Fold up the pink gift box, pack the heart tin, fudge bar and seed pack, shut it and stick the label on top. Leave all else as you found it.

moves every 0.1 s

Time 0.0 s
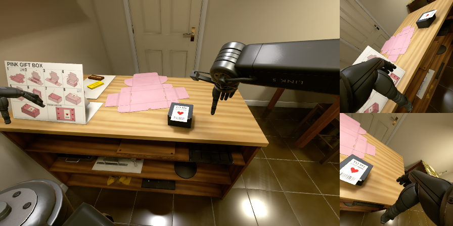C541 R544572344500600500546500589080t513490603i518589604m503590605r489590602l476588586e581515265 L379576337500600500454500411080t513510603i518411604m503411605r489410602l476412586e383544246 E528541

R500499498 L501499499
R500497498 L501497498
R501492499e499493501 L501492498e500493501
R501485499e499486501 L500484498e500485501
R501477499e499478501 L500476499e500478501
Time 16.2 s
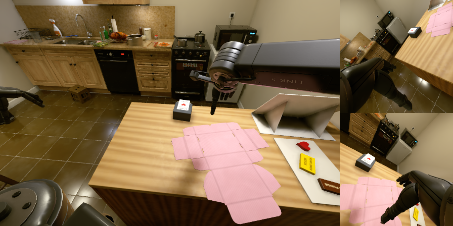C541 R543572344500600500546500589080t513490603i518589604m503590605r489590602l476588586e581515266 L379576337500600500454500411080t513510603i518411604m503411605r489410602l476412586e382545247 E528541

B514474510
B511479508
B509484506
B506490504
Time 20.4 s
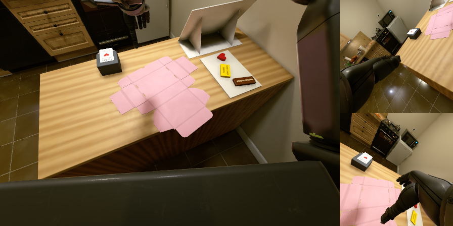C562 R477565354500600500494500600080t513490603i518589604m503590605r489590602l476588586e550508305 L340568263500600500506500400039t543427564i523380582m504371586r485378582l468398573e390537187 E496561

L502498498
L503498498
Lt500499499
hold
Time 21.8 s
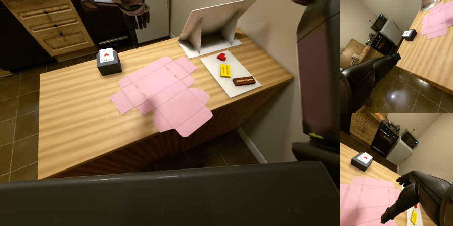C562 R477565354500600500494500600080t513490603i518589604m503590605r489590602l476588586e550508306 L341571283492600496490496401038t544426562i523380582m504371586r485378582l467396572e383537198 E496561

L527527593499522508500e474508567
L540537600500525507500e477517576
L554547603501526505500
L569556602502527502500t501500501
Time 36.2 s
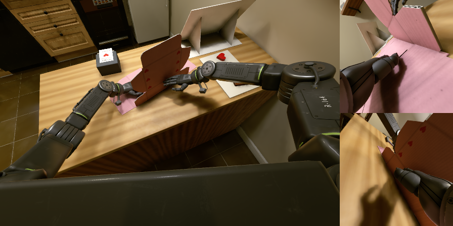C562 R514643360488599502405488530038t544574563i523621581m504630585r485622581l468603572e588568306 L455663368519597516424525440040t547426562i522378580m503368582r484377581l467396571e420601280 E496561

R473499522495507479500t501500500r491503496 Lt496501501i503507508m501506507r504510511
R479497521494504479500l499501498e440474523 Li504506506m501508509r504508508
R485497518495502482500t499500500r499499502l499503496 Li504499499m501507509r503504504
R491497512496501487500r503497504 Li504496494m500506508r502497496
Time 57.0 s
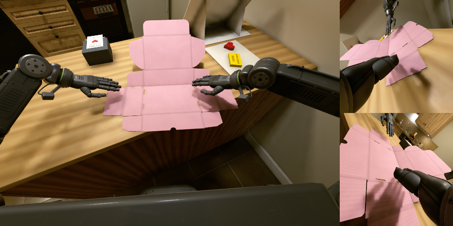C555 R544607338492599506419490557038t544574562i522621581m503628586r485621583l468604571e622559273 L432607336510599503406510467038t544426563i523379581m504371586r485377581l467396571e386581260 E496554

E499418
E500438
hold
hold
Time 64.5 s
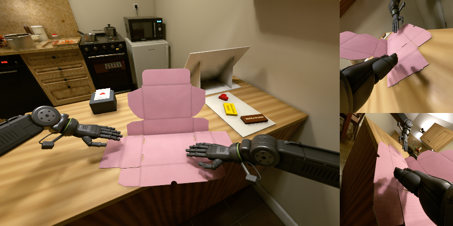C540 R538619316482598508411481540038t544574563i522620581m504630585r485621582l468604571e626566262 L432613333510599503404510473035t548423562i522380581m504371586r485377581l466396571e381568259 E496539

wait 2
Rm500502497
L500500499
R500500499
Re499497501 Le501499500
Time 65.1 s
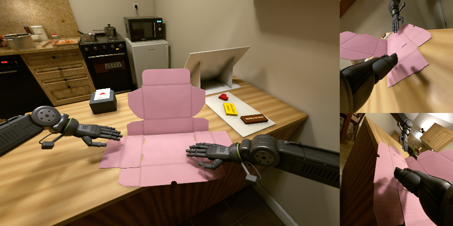C540 R538619316482598508411481540037t544574563i522620581m504628587r485621582l468604571e626566262 L432613333510599503404510473035t548423562i522380581m504371586r485377581l466396571e381568259 E496539

L500500499
R500500499e499491502 Le501493501
Re498490503 Le501491501
Rt500499500e498488503 Le502487501
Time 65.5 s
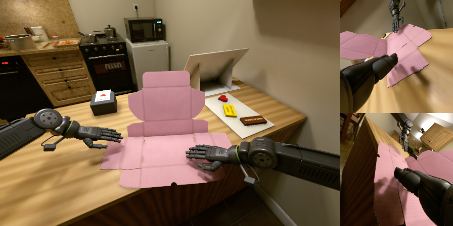C540 R538622316482598508411481540037t544574563i522620581m504628587r485621582l468604571e626567262 L432616333510599503404510473035t548423562i522380581m504371586r485377581l466396571e381569259 E496539

Re497488503 Le502487501
Re497487504 L500501499e502486501
Re497486504 Le503486502
Re496485504 Le503485502
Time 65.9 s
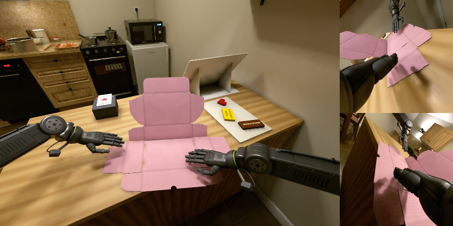C540 R538629316482598508411481540038t544573563i522620581m504628587r485621582l468604571e625569264 L432624333510599502404510473035t548423562i522380581m504371586r485377581l466396571e382571259 E496539

Re496484505 Le504484502
Re495484505 Le504484502
Re495484505 Le504484503
Re495485505 Le504485503
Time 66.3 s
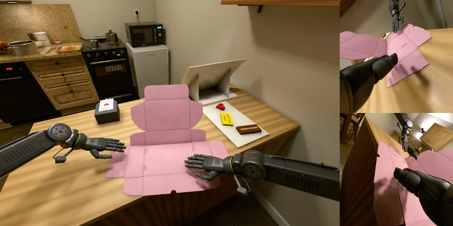C540 R538639316482598508411481540038t544573563i522620581m504628587r485621582l468604571e623573265 L432633333510599502404510473035t548423562i522380581m504371586r485377581l466396571e383575260 E496539

Re495487504 Le504486503
Re495487504 Le505487503
Re494487504 Le505487503
Re494486505 Le506487503
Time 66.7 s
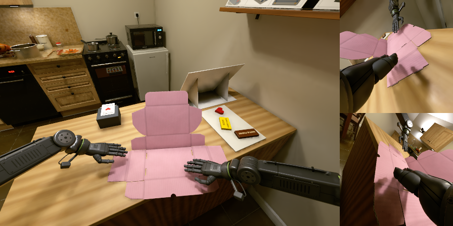C540 R538647316482598508411481540038t544573563i522620581m504628587r485621582l468604571e622576266 L432641333510599502404510474035t548423562i522380581m504371586r485377581l466396571e385578261 E496539

Re494486505 Le506486503
Re494486505 Le506486503
Re494487505 L500498499e506487503
Re494489504 Le506490503
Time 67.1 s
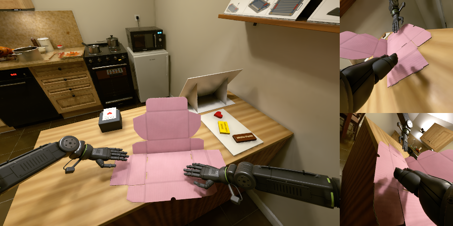C540 R537655316482598508411480540038t544573563i522620581m504628587r485621582l468604571e620580268 L432650333510599502404511473035t548423562i522380581m504371586r485377581l466396571e387582262 E496539

Re495491503 Le505492502
R500498499
Re498496502 Le503496502
hold
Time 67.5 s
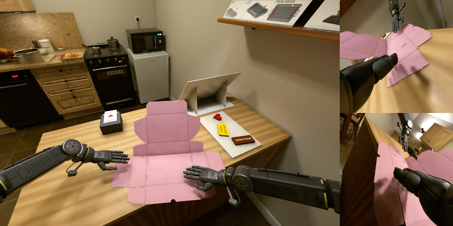C540 R538660316482598508411481540038t544573563i522620581m504629586r485621582l468604571e618582269 L432654333510599502404510473035t548423562i522380581m504371586r485377581l466396571e388584262 E496539

hold
hold
hold
hold
L523501501501501499500
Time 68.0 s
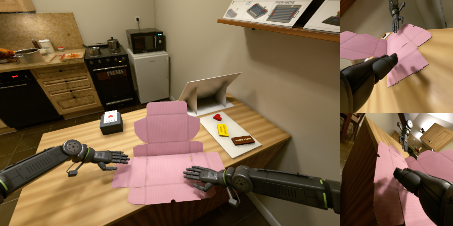C540 R538660316482598508411481540038t544573563i522620581m504629586r485621582l468604571e618582269 L432655333510599503404510473035t548423562i522380581m504371586r485377581l466396571e388585263 E496539

L546503502501503497500
L564504503501505496500
R502500496 L568504504501505496500e524512523
R511500478500502501500 L568504504501505497500e527511525
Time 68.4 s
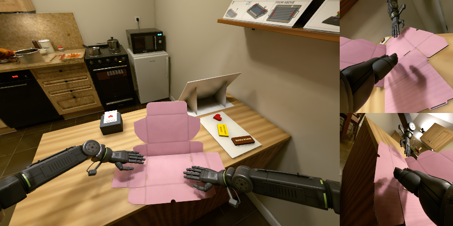C540 R538661315482598508411481540038t544573563i522620581m504629586r485621582l468604571e618582268 L454657335514599503403515479035t548423562i522380581m504371586r485377581l466396571e394589268 E496539

R520500458501505501500 L567504504501505497500e530512525
R526500443501506501500 L567504503501505496500e533514524
R526501438501506501500 L563505502501504496500e534514522
R520508436501502502500 L544513502502503497500
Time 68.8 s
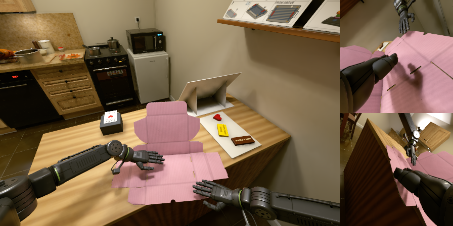C539 R547661297482598511414479546038t544573563i522620581m504629586r485621582l468604571e625580253 L476659337518598503403519484035t548423562i522380581m504371586r485377581l466396571e404593277 E496539

R511516439501499503500 L521523501
R498532453500498501500 L505529500
R487542474499499498500 L499527499
R475538505 L499518499
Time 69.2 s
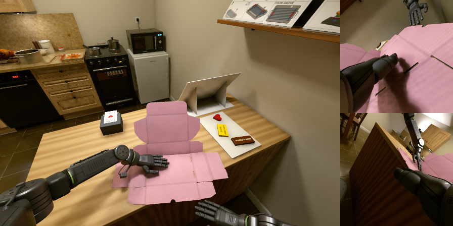C539 R546673283481598510413478545039t544573563i522620581m504629586r485621582l468604571e625585241 L480668337520598503403520485036t548423562i522379581m504369584r485377581l466396571e412599278 E496539

R469524528 L499509499
R471512528 Li500501501m499501501r500498497
R478504513499502500500 Li500503503r499496493
R486491496500504500500 Li500504506
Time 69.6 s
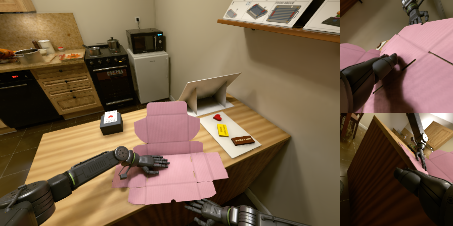C540 R537677290481598510414479546039t544573563i522620581m504629586r485621582l468604571e619596247 L480669337521598504403522485038t548423562i523378578m504367581r485375578l466396571e413601277 E496539

R489476487500504500500l498499500 Lm499505505r499496493
R491466484501504500500 Lm499507508r500498497
R490462486500503500500l497499500 Li501509510m500511512r500501501
R487464494500504499500l497501498 L499503499499500503500i502506507m501512512r500502503
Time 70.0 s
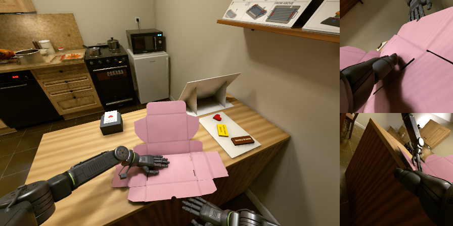C539 R533666286482598510416480550039t544573563i522620581m504629586r485621582l466600574e620596240 L480668338522597504404522485037t548423562i521378580m502369583r485375578l466396571e412601278 E496539

R482467503499505498500l498503497 Li504504504m502511512r500502503
R476470512499506498500l500504496 Li505502501m503510511
R473473519499507497500l501505495 Li506501501m504509510r500501501
R472475524498506496500l501507492 Li505505505m505509510
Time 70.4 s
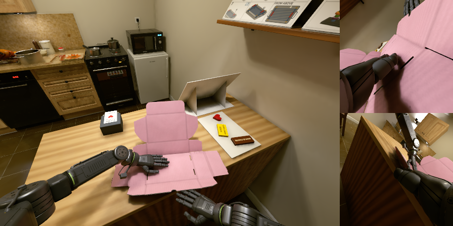C539 R526657290486599510420483557039t544573563i522620581m504629585r485621582l468601574e617601240 L480668338522597504404523484038t548423562i524376577m503368582r485377580l466396571e412601278 E496539

R473477528496506494500l500507491 Li504508508m505510511
R476479531494506492500l498507490 Li502508508m505511512r501502502
R478481533493506490500l495507490 Li499511512m504513513
R481486536491505488500l493504494 Li497509510m503514513r501503502
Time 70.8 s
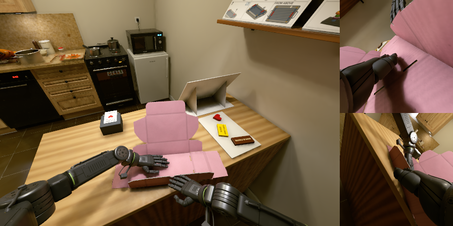C539 R518650300496600503423495564039t544573563i522621581m504630585r487620584l466608565e606611249 L480668338522597504404522484035t548423562i525381582m505370585r485378581l466396571e412601278 E496539

R485491537490503487500r498502499l493500500 Li495508508m502514513r501503503
R489497532490502489500r495504496l501496506e470505545 Li493507507r500502502
R494500524493501491500r493505494l505496506e480498536 Li493505505m502512511r500500501
R497501514496500494500r492505493l505499502 Li493503503r499501502
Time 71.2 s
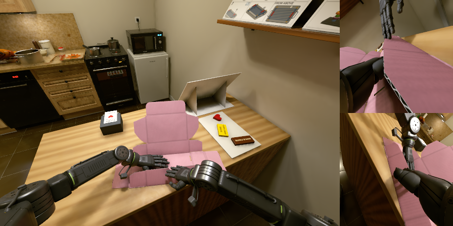C539 R516649310509599492425512566039t544573563i522621581m506629586r482623580l466603572e596613264 L480668337522597504404522485034t548423562i522381583m503371586r485379582l466396571e412601278 E496539

R499501506498500497500m497505493r499500499l502502498 Li494502502m504511510
Rm495505493r503500501 Li496501501m505510510r500500501
Rm493505493r504497503l500502498 Li499500500m505509509r500499500
Rm492504493r503498502 Li503500500m506508509r501499499
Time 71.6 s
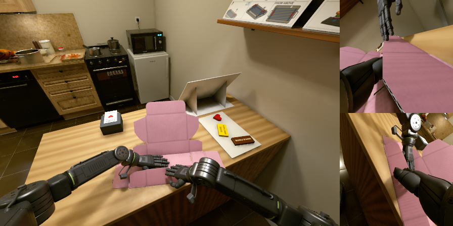C539 R516649311510599491425513565041t544573563i522621581m504633581r484622581l467605570e595613266 L480668337522598504404522485036t548423562i519379581m503370584r485378582l466396571e412601278 E496539

R502499499500500500500m492504492r502499502l500499501 Li507500500m506509510r501499498
R517493489502500503500l500499501e524486491 Li509502500m506511511r501495493
R535487478505500505500m496504493e546473476 L499504498i508501500m506510510r500496493
R550489471505498506500m500503495 Li505502501m504507507r498496493
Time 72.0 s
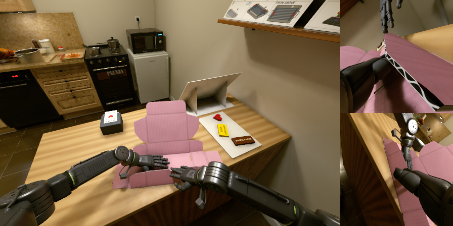C540 R523646306506600495425508565042t544573563i522621581m498636575r487623581l468604571e603609262 L480668337522598504404522484037t548423562i528379579m506369583r486375577l466396571e413600277 E496539

R557495470505496506500m505499502r496502496 Li499502503m502507508r499499499
R559500474504494506500m505494509r494504494 Li494503505m500509509r499501501
R560500478503493505500m503493510r493504494 Li489505506m499510510r500502502
R561498485503492505500m502495507r497504493 Li487506507m499511511r500504504
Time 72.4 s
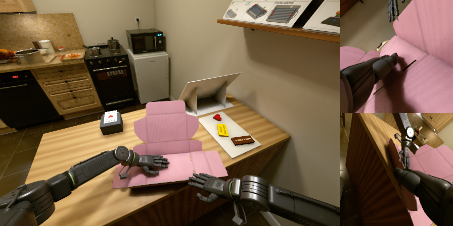C539 R543646298499600501420499560040t544573563i522621581m503631583r481626576l468604571e623588249 L480668337522598504404522485036t548423562i522379581m502370583r485376579l466396571e412601278 E496539

R562496493502492504500r502499501 Li487507506m501513513
R560495503502495504500r504498504 Li491507506m503512512
R557494514501500502500m500499501 Li498503503m505511511
R551494528500508500500r502500500 Li505503502m506511511r500500501
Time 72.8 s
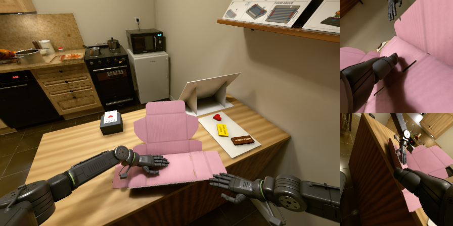C539 R563644300495600503417494556039t544573563i522621581m504629586r484624580l468604571e630562245 L480668338522597504404522485035t548423562i516380582m502371585r485378581l466396571e412601278 E496539

R543495537499514498500r501498502 Li512502501m508510510
R527497529499512498500 Li512502501
R513498514 Li512502501m506511511
R503499503 Li509502502m504511511r500502502
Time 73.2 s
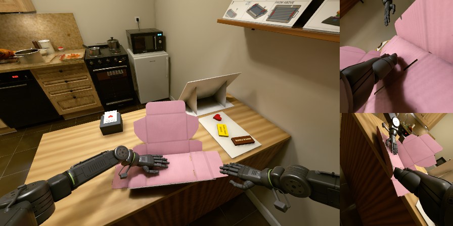C540 R573643308497600503424496565038t544573563i522621581m504629586r485622582l468604571e631559245 L480668337522598504404522484036t548423562i529380580m506370584r486377581l466396571e412600277 E496539

Li503504505m502512512r499503503
Li494504506m500513513
R499500499500501500500 Li487504506m499514513r498504503
Li487504505m499513513
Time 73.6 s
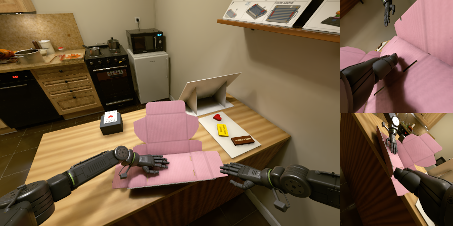C539 R573643309497600503425496566038t544573563i522621581m504629586r485622582l468604571e631559245 L480668337522597504404522485035t548423562i524380582m503371585r484379582l466396571e412601278 E496539

Rt501499502i500499502 Li487504504m500513512r500503503
Rt510489513i499492509m500495505r500493507l500498502 Li489501499m502513511r502501502
R499499500t509464531i499485514m501484512r502460520l503485512 Li493497495m503511510r504502504
Rt486437539i498478517m501471517r505424504l510449513 Li501496493m505511510r505503504
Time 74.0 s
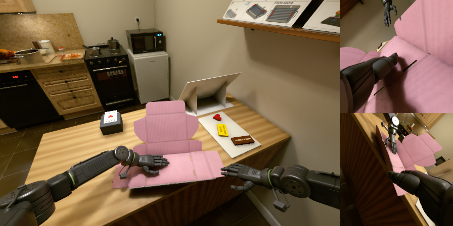C539 R573643309497600503425496566048t556553584i521610592m504618595r486596598l470594580e631559245 L480668338522597504404522485036t548423562i514379580m503371585r485378582l466396571e412601277 E496539

Rt462435529i499479514m501470514r506425471l514434488 Li510497496m505511511r505502503
Rt460451511i499484509m501477507r504455455l510448469 Li509500500m505510510r504502502
Rt475472499i499490505l509480469 Li505502503m504509510
Rt493486497l504498484 Li501502504r500496495
